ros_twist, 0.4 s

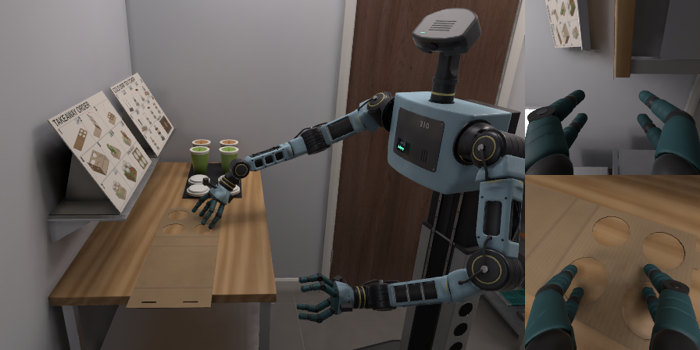R 674 -394 27, 64 10 -76, 15 -99 0, 91, tips 19 -56 134, 19 51 135, -19 53 134, -19 -52 135. L 490 110 4, 97 -25 1, 1 0 -100, 71, tips 19 43 131, 19 -45 131, -19 -45 131, -19 45 131. Base. Camera 887 924 717, -29 -88 -37, -95 31 2

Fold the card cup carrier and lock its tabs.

right_twist: {linear: {x: -0.111, y: 0.028, z: -0.001}, angular: {x: 0.00, y: 0.00, z: 0.15}}
right_gripper: {position: 0.111}
right_thumb: {thumb_x: 0.000, thumb_y: -0.013, thumb_z: -0.004}
right_index: {index_x: 0.000, index_y: 0.023, index_z: -0.005}
right_middle: {middle_x: 0.000, middle_y: 0.034, middle_z: -0.010}
right_ring: {ring_x: 0.000, ring_y: -0.038, ring_z: -0.011}
left_twist: {linear: {x: 0.063, y: -0.016, z: 0.000}, angular: {x: 0.00, y: 0.00, z: 0.00}}
left_gripper: {position: 0.035}
left_thumb: {thumb_x: 0.000, thumb_y: -0.038, thumb_z: 0.000}
left_index: {index_x: 0.000, index_y: 0.034, index_z: 0.000}
left_middle: {middle_x: 0.000, middle_y: 0.034, middle_z: 0.000}
left_ring: {ring_x: 0.000, ring_y: -0.034, ring_z: 0.000}
cmd_vel: {linear: {x: 0.000, y: 0.000}, angular: {z: 0.000}}
